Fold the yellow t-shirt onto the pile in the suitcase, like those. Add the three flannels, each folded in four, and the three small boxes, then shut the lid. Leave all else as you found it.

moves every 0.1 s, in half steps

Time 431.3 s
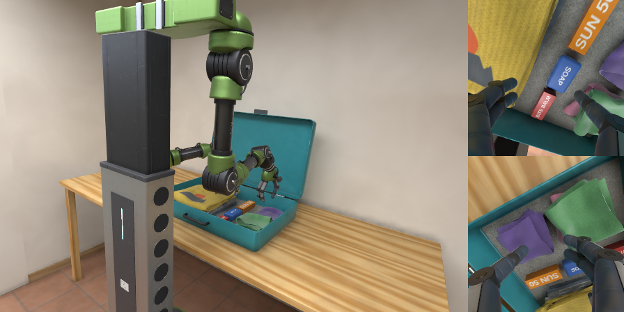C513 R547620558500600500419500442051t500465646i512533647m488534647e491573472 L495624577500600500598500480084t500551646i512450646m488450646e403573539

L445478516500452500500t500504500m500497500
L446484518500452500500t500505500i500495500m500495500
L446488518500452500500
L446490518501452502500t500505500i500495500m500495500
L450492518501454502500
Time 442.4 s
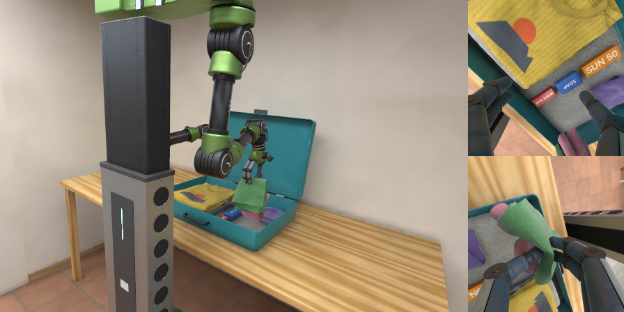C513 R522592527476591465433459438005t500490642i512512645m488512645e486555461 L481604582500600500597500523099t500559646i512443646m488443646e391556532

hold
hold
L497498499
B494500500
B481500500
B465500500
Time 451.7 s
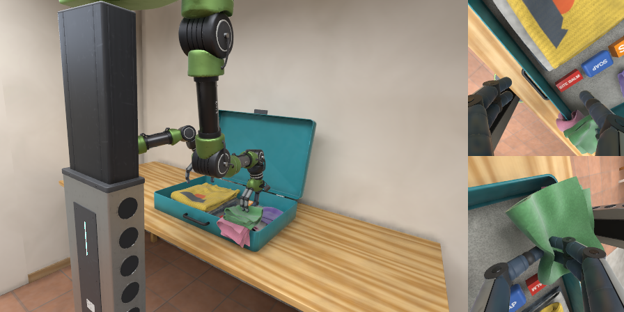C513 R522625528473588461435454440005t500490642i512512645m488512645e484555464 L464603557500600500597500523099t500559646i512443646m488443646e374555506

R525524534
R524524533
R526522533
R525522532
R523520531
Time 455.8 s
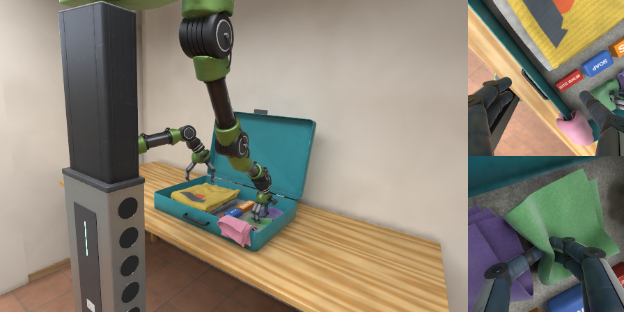C513 R539651554485596478428474436005t500490642i512512645m488512645e499545492 L464603557500600500597500523099t500559646i512443646m488443646e374555506

R501506502
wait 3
Rt500524486i500480491
Rt500517491i500486494m500486494
Rt500502499i500498499m500498499
R499500498t500491503i500507502m500506502
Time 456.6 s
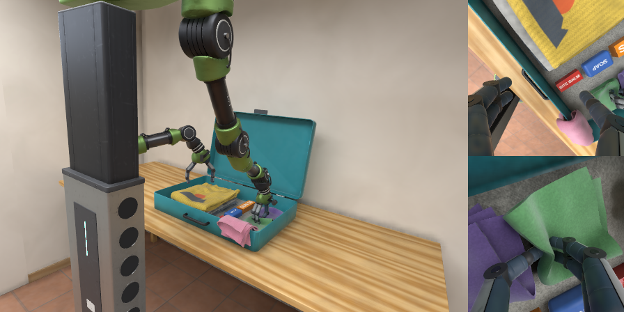C513 R539651554485597479428475436008t500488643i512513645m488513645e500544493 L464603557500600500597500523099t500559646i512443646m488443646e374555506

R499498498t500489503i500508502m500508502
R500496500t500488503i500510502m500510502
R501494502t500493501i500509501m500509501
R502492503t500495500i500510501m500510501
R503490505i500508500m500508500
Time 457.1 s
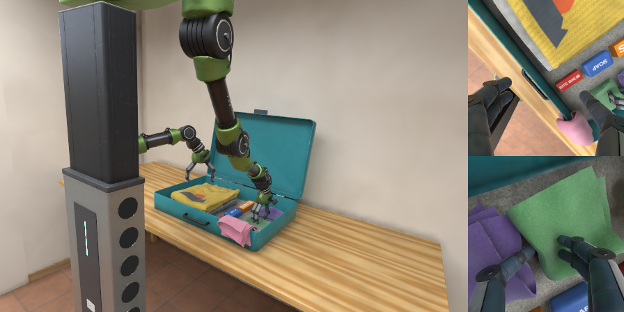C513 R540651555485597479427475436034t500475646i512526647m488526647e500544493 L464603557500600500597500523099t500559646i512443646m488443646e374555506

R503488505t500497500i500504500m500509500
R506486506t500496500m500503500
R505484504t500496500i500501500
R505484504t500495500i500502500m500500499
R502482503m500501500
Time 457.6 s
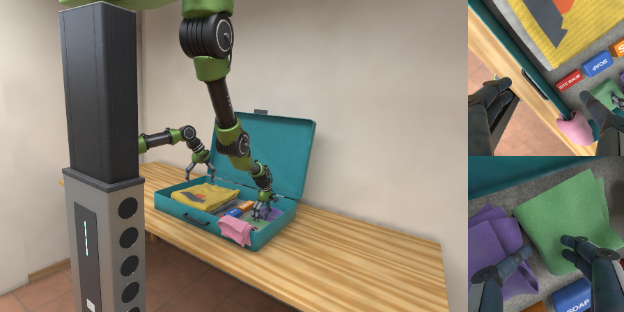C513 R541648556485597479427475436044t500469646i512530647m488530646e500544493 L464603557500600500597500523099t500559646i512443646m488443646e374555506

R501478502t500497500i500503500
R500470500
R499462498t500498500i500502500m500502500
R497450495
R496442493
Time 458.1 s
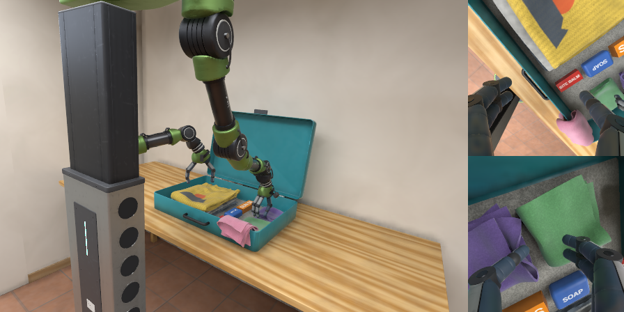C513 R541642556485597479427475436049t500466646i512532647m488533647e498546489 L464603557500600500597500523099t500559646i512443646m488443646e374555506

R493454492
hold
hold
R499496498
hold
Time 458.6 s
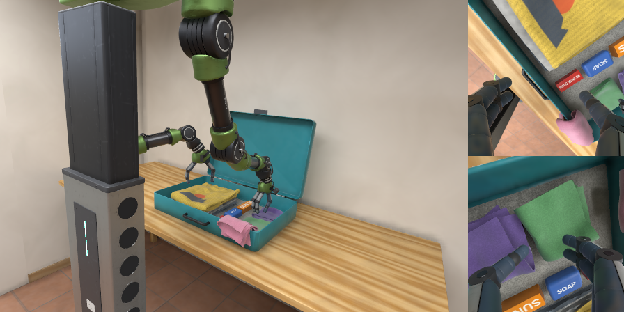C513 R540637556485597479427475436050t500466646i512532647m488533647e496548486 L464603557500600500597500523099t500559646i512443646m488443646e374555506

hold
hold
hold
R493494488495500503500t500499500i500502500m500501500
R487490478490498506500t500496500i500504500m500503500
R481486467482498513500
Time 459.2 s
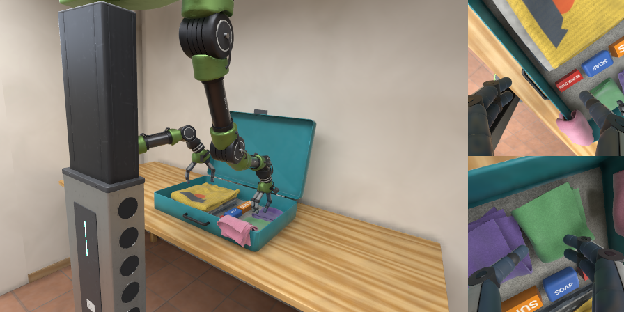C513 R539636554484596476428472436054t500464646i512535647m488535647e496548485 L464603557500600500597500523099t500559646i512443646m488443646e374555506

R475484461476496519500i500503500m500503500
R472484456472496523500t500496500i500504500m500504500
R470482453470494524500i500504500m500504500
R472484452470494524500t500496500i500505500m500505500
R471486450467494524500t500497500
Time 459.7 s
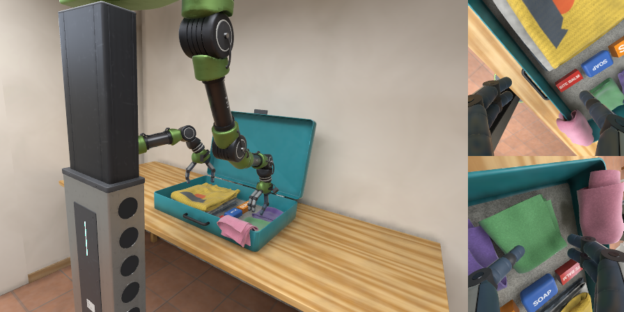C513 R534633545471586458436450441064t500459646i512540647m488540647e497547487 L464603557500600500597500523099t500559646i512443646m488443646e374555506

R468492449467496524500t500496500i500504500m500504500
R469494451467496524500t500496500i500504500m500504500
R469498451468496525500t500496500i500504500m500504500
R469502451470496524500t500496500i500504500m500504500
R470504453472498523500m500503500
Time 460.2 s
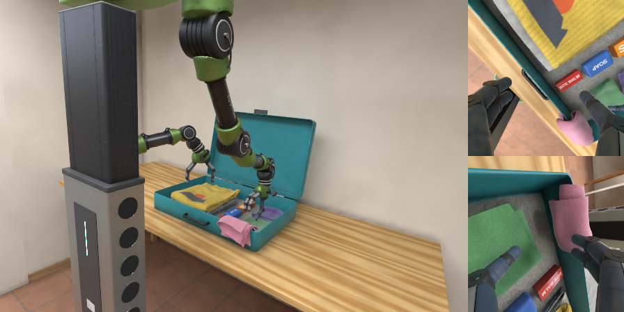C513 R527633535460570441448429453075t500453646i512545647m488545647e501544492 L464603557500600500597500523099t500559646i512443646m488443646e374555506

R471504454473498521500t500498500i500503500
R473504458480498517500m500502500
R473504462484500512500t500499500
R475502466489500509500
R476502467490500506500
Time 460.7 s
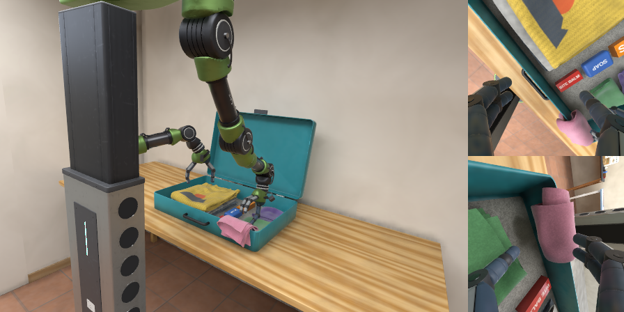C513 R522634528453557432455419462079t500452646i512548647m488547647e503542496 L464603557500600500597500523099t500559646i512443646m488443646e374555506

R478502471491500505500
R481502476493500504500
hold
R492500491
hold
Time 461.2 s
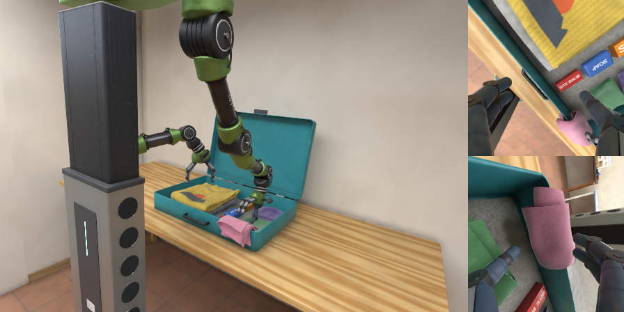C513 R520634524452553430457417465079t500452646i512548647m488547647e502543494 L464603557500600500597500523099t500559646i512443646m488443646e374555506

R498498497
hold
hold
R495504487t500498500i500501500m500502500
R488510475t500497500i500502500
R482516462m500502500
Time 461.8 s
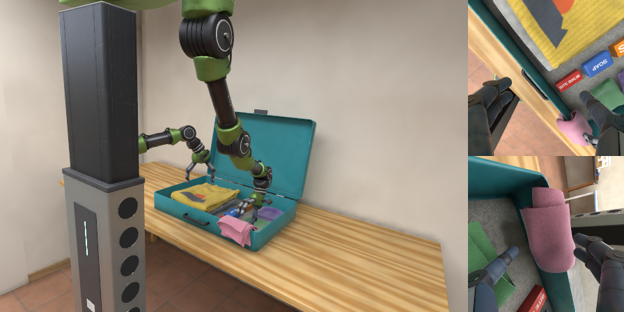C513 R519635522452553430457416465082t500450646i512549647m488549647e501544492 L464604557500600500597500523099t500559646i512443646m488443646e374555506

R480516458
R480516454
R480512454
R480506458
R481498463t500502500i500499500m500499500
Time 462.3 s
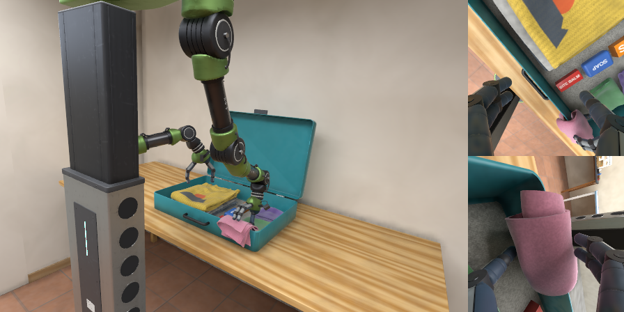C513 R515638514452554430457417465083t500449646i512549647m488549647e496549484 L464603557500600500597500523099t500559646i512443646m488443646e374555506

R486492471t500504500i500497500m500497500
R488486479t500502500i500498500
R493484488t500505500i500497500m500496500
R496482493t500514499i500490500m500489500
R501480497t500504500i500496500m500496500
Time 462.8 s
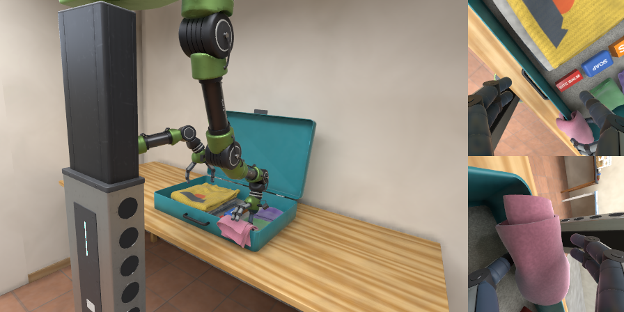C513 R513635511452554430457417465065t500460646i512542647m488542647e493551478 L464603557500600500597500523099t500559646i512443646m488443646e374555506

R502480499t500509499i500492499m500492499
R503482501t500499500i500499500m500499500
R504484502i500499500
hold
R501492502
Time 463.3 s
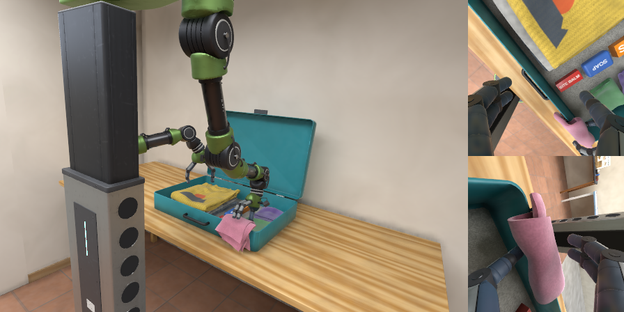C513 R514632511452553430457417465063t500460645i512540647m488540647e492552477 L464603557500600500597500523099t500559646i512443646m488443646e374555506

Rt500499500
hold
hold
hold
hold
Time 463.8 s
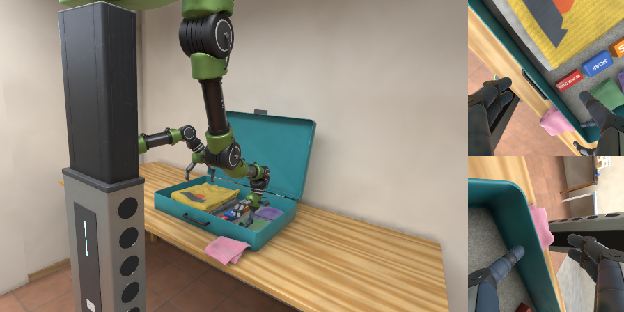C513 R514632511452553430457416465064t500459645i512540647m488540647e492552477 L464603557500600500597500523099t500559646i512443646m488443646e374555506

hold
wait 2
R505490513505500497500
R512480528511500491500
R516472544520502483500
R520466553528502477500
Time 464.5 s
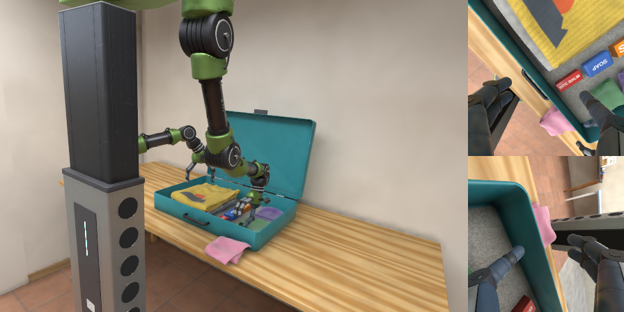C513 R516630515454558433454420462064t500459645i512540647m488540647e492552476 L464603557500600500597500523099t500559646i512443646m488443646e374555506

R520464558534502475500
R521464560538502473500
R520468558538502473500
R520470558538502473500
R519474556538502473500
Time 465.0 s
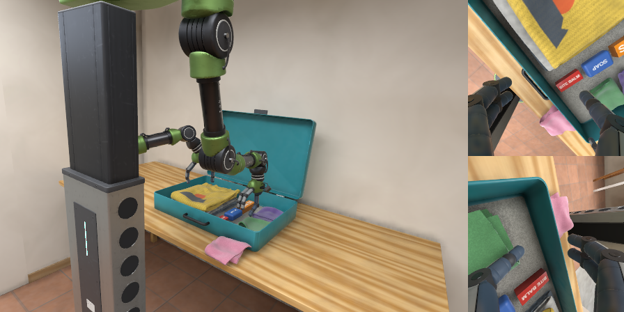C513 R520624527466580450441441445064t500459645i512540647m488540647e488554471 L464603557500600500597500523099t500559646i512443646m488443646e374555506

R519476556538502473500t500501500i500499500m500499500
R519478556538502473500
R517480557538502473500
R516484555538502473500t500501500
R516488555539502472500
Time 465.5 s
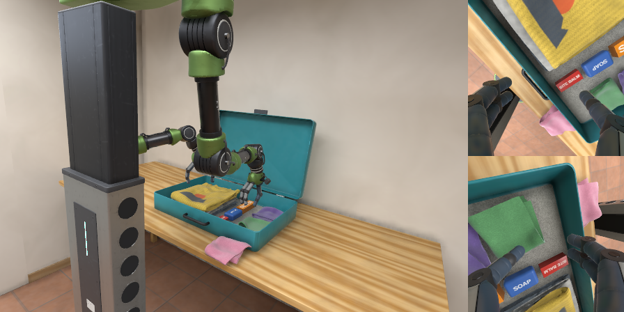C513 R525620539481594473432468435062t500460645i512539647m488539647e484555466 L464603557500600500597500523099t500559646i512443646m488443646e374555506

R515492554539502472500i500499500m500499500
R514494552539502475500
R511494547534500478500
R509496539527500482500
R506496526
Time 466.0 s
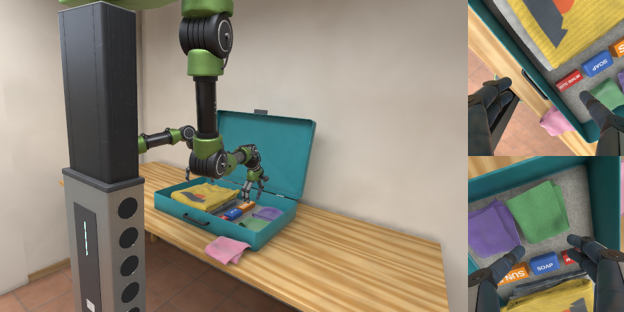C513 R528619550497600496428495431061t500460645i512538647m488538647e481556461 L464603557500600500597500523099t500559646i512443646m488443646e374555506

R504498514510500494500
hold
hold
hold
hold
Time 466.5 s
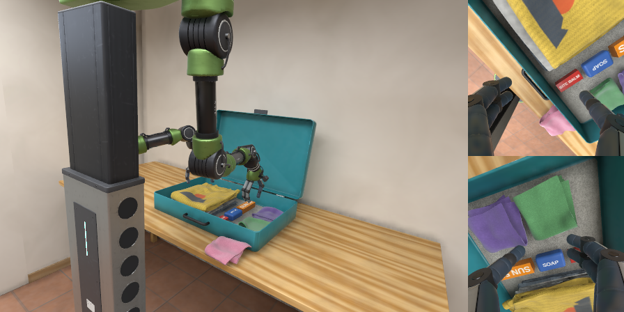C513 R529619552500600500428500431061t500460645i512538647m488538647e481556461 L464603557500600500597500523099t500559646i512443646m488443646e374555506

B498500500
B490499500
B478497500
B466496500
B455495500
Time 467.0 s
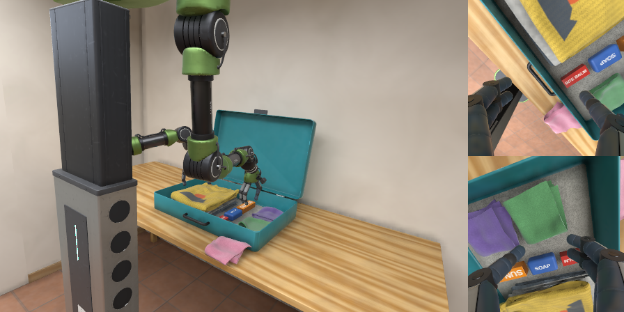C513 R524620543500600500428500431061t500460645i512538647m488538647e477556453 L459604549500600500597500523099t500559646i512443646m488443646e370555499

B446494500
B440494500
B436493500
B434493499
B433493499
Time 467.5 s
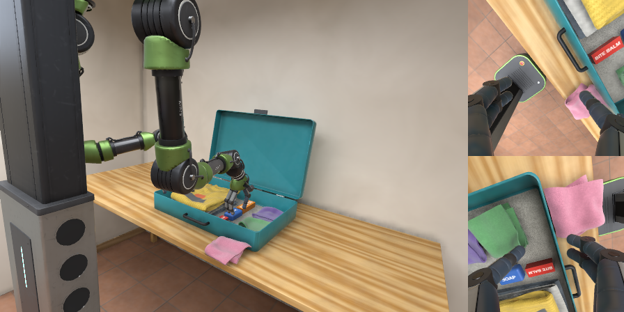C513 R509619513500600500428500431061t500460645i512538647m488538647e462556425 L444603518500600500597500523099t500559646i512443646m488443646e355555471

B435493500
B440493500
B446494500
B454495500
B464496500
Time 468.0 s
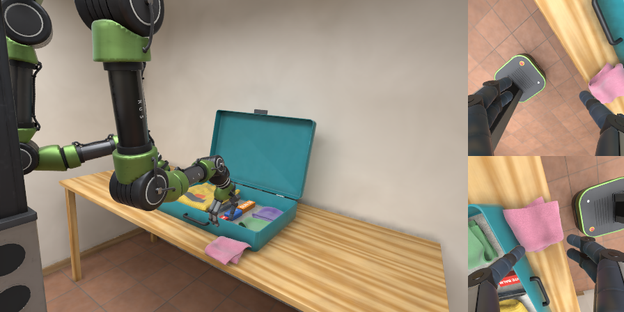C513 R495619487500600501428501431061t500460645i512538647m488538647e448556398 L430603492500600501597499523099t500559646i512443646m488443646e341555444

B476497500
B487499500
hold
hold
hold
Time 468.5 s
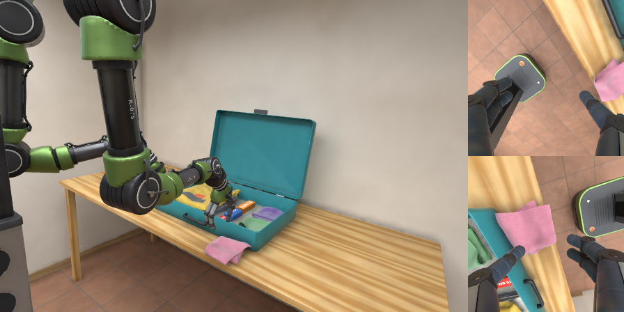C513 R493619483500600500428500431061t500460645i512538647m488538647e445556392 L428604489500600500597500523099t500559646i512443646m488443646e338555438

hold
hold
hold
R497504495505498497500
R498510497509496492500t500501500i500499500m500499500 L500500500
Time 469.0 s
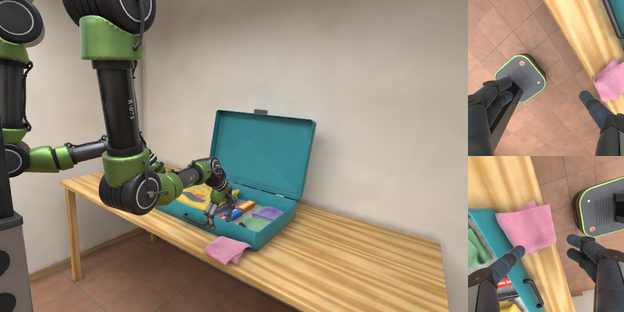C513 R493620483501600502428502430061t500460645i512538647m488538647e445556392 L428603488500600500597500523099t500559646i512443646m488443646e338555438

R497520495515492486500
R493526492522490482500
R491530489526488480500
R489530485527486479500t500501500i500499500m500499500
R491532484528486477500
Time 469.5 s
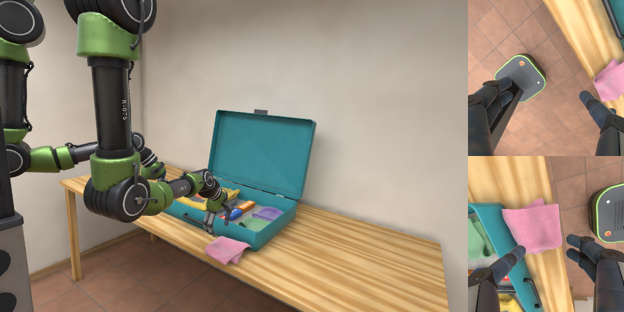C513 R492625482512598516435520427059t500461646i512538647m488537647e441556383 L428603489500600500597500523099t500559646i512443646m488443646e338555438

R492532486526486478500
R493530488524488481500
R493522492520488486500
R494514494
hold
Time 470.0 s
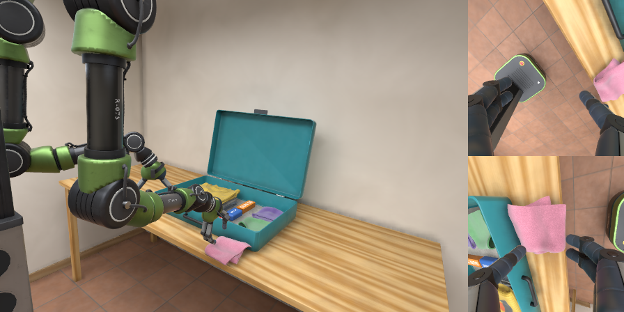C513 R491630481520593530443536426059t500462646i512537647m488537647e438556376 L428604489500600500597500523099t500559646i512443646m488443646e338555438

R498502497503498498500
hold
hold
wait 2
R497506499e500508500 L499508498e500508500
R497522499e500524500 L499522498e500524500
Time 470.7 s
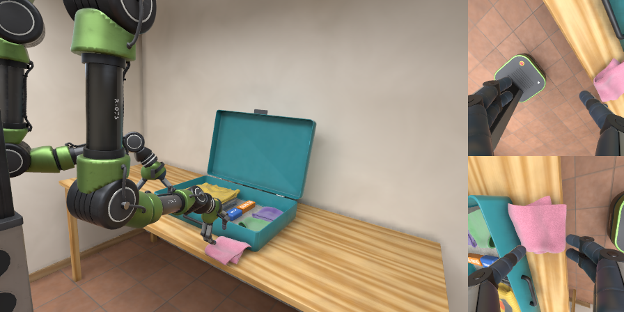C513 R491630481521593531444538426059t500462646i512537647m488537647e438556375 L428604489500600500597500523099t500559646i512443646m488443646e338555438

R497540499e500540500 L499540498e500540500
R499558498e501552502 L499558498e500552500
R499566498e502556503 L499566498e500556500
R499566498e502558503 L499566498e499556498
R499560498e501556502 L497560499e500556500
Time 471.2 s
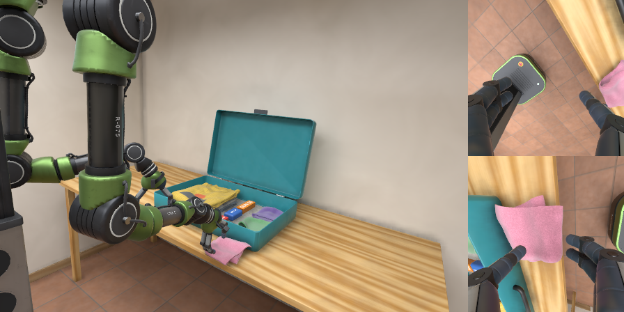C513 R491641481521593531444537426059t500462646i512537647m488537647e438565376 L428614489500600500597500523099t500559646i512443646m488443646e338564438

R499556498e500556500 L497556499e500556500
R499552498e500556500 L497554499e500556500
R499552498e500556500 L498554497e500556500
R499550498e499556498 L499550498e500556500
R499540498e498556497 L499540498e501556502
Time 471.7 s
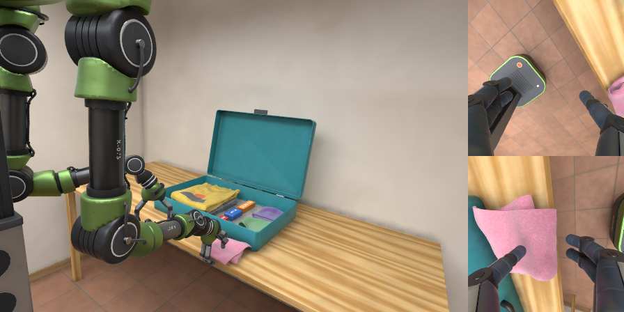C513 R491652480521593531444537426059t500462646i512537647m488537647e438576376 L428625489500600500597500523099t500559646i512443646m488443646e338575438

hold
hold
hold
hold
Rt500501500i500499500m500499500
